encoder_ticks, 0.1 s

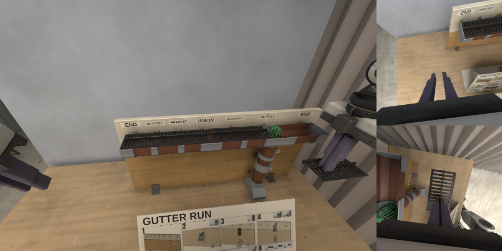R joints 107 76 -92 101 97 -103 114, 412 -427 333, -1 1 -100, -100 -3 1, 3. L joints 115 71 -85 131 -82 97 -119, 386 279 393, 34 1 -94, 1 -100 -1, 22. Torso joints 389. Base. Camera 158 -10 658, 83 -9 -54, -11 -99 0
3267,2908,998,3192,3155,871,3346,3,3359,2854,1084,3541,1112,3151,695,22,389,0,0,2048

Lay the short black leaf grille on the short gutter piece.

3300,2804,999,3041,3155,836,3303,0,3359,2854,1085,3541,1113,3151,694,22,389,0,0,2048
